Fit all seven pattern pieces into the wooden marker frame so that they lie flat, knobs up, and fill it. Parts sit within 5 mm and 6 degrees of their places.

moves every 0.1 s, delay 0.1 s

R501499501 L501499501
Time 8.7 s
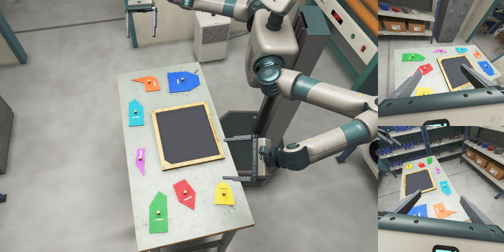C556 R441737542498561421404521519128e500744635 L534741374427562530506462592128e660690390

B498503502
B493512509
B486524517
B479534525
B473543531
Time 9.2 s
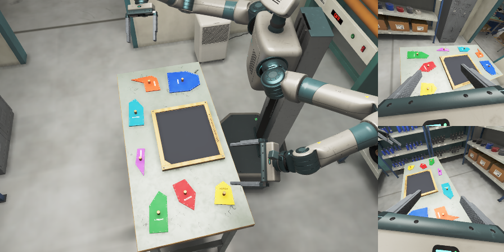C556 R443737531501560420403521515128e500744626 L543740366426562527502463593128e667690386

B469549535
B468551537
B468550538
B470547536
B474542531
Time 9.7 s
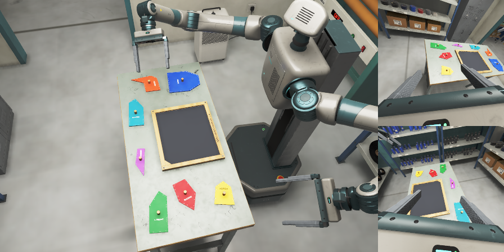C556 R462737480511561422402521502128e504744585 L583741330423562517490462592128e701690369

B479534525
B485524518
B493512509
hold
hold
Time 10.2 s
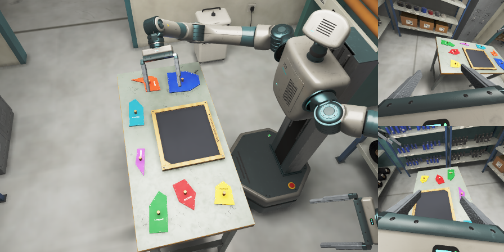C556 R474737456516561423402521495128e509744561 L605741315422561512484462591128e723690361

hold
hold
hold
hold
hold
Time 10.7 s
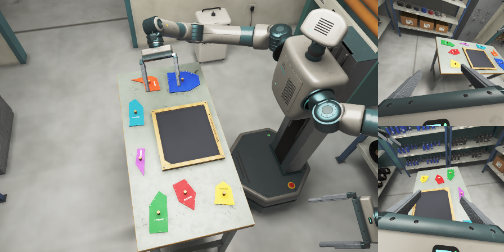C556 R473737457517561423402521495128e509744561 L604741315422562511483462591128e723690361

hold
hold
hold
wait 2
L500499501
L498500500499501500500
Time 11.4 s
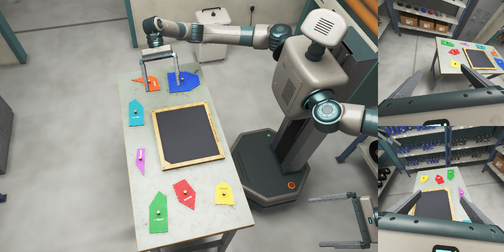C556 R473737457517561423402521495128e509744561 L604741316422562511483462591128e722690361

L497501499499502500500
L495501497499503500500
L493502496499503500500
L491503495499504500500
L489504494498504500500e490509481
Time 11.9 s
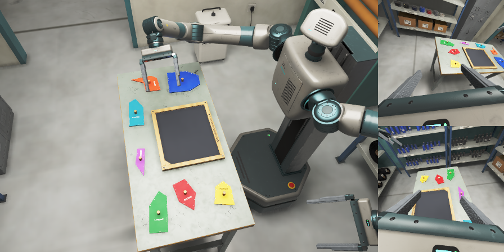C556 R473737457517561423402521495128e509744561 L602742314423562513486463592128e721691358

L487505493498505500500
L485506492497506501500
L482507492497507501500
L480508491497508500500e482515471
L477509491496508500500e479516469
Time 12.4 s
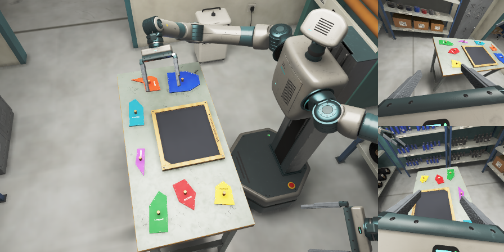C556 R473737457517561423402521495128e509744561 L595744311423562518494466594128e717695350

L474510490496509500500e477517468
L471511490496509501500e474519467
L469512490496510501500e470519466
L466512491496510501500e468520466
L463513492495511501500e464521465
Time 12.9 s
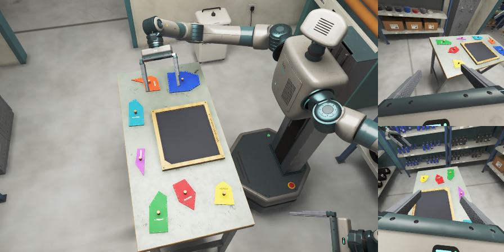C556 R473737457517561423402521496128e509744561 L584749306426563524507471595128e707702337

L460514493495511501500e460521465
L458515494495511501500e458524466
L455515495495512501500e454524467
L452515497495512501500e450524468
L450516500495513501500e447523470
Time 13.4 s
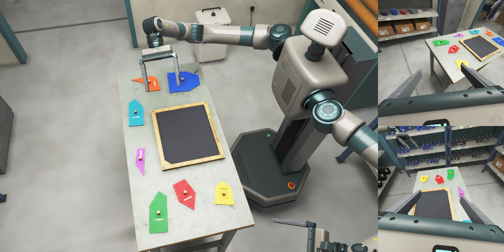C556 R473737457517561423402521496128e509744561 L567755303430564532523477595128e692711323

L447517502494513501500e444525472
L445517505494513501500e440526474
L443517507494513502500
L442517511495513502500
L440516514495513502500
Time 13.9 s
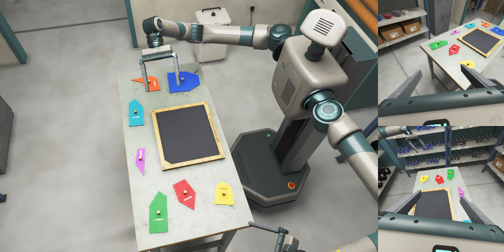C556 R473737457517561423402521496128e509744561 L545763304436565540541484590128e669721312

L439516518494513501500
L438516521494513501500
L438516525494513501500
L438516529495513501500
L438515532494513501500
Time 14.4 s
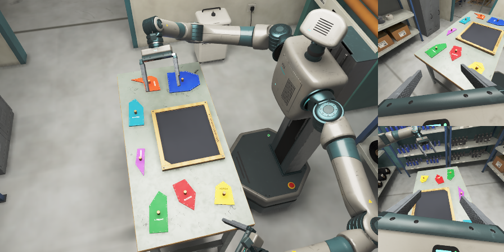C556 R473737457517561423402521496128e509744561 L520770311443567547557491581128e642731307

L439514536494512500500
L440513538494511499500
L441512541495510498500
L442512544495509498500
L444510546494508498500
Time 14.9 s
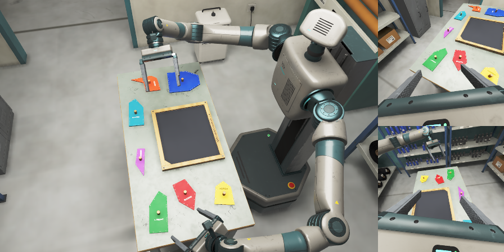C556 R473737457517561423402521496128e509744561 L495776325453571552570496571128e613738310

L447510548494507497500e432511528
L449508549494506497500e434510531
L452508551494505497500e437509533
L454507552494505497500e439506536
L457506553494504496500e442505539
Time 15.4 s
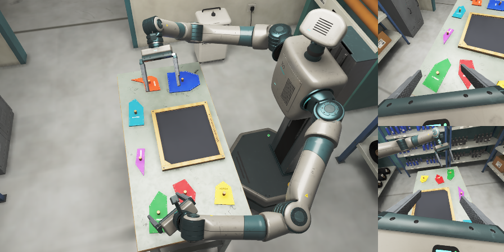C556 R473737457517561423402521496128e509744561 L474780344461577550577497564128e587741320

L461504553494504496500e446502540
L464503553494504497500e449502541
L467503553494504497500e452500542
L470503552494503497500e455501543
L473502551494503497500e459499543
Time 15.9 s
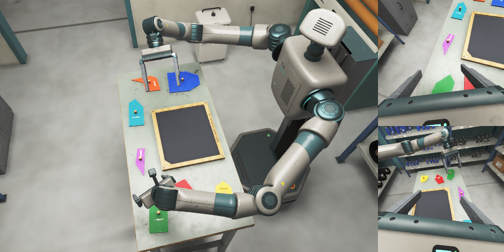C556 R473737457517561423402521495128e509744561 L458783365468583546581498559128e566742335

L477501550494503497500e462499543
L479500548494503497500e466497543
L482500546495502497500e470497541
L485500544495502498500e471497539
L487501541496502498500e475496537
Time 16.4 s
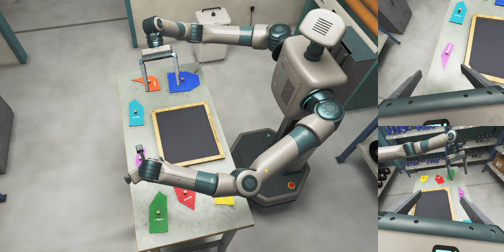C556 R473737457517561423402521495128e509744561 L449784384474587541583499556128e551741351

L489500538496502498500e477497537
L491500535496502498500e481496534
L493499532496501499500e483498530
L495499528496501499500e484497528
L496499525497501499500e487498526
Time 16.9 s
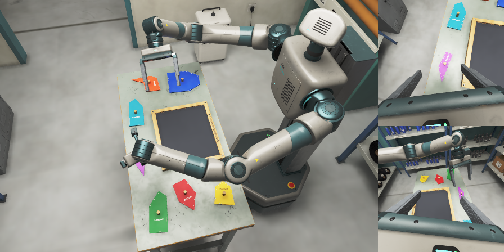C556 R473737457517561422402521495128e509744561 L444784399477590536584499554128e543740364

L497499521498501499500
L498499518498501499500
L499499514
L500499510
L501499506
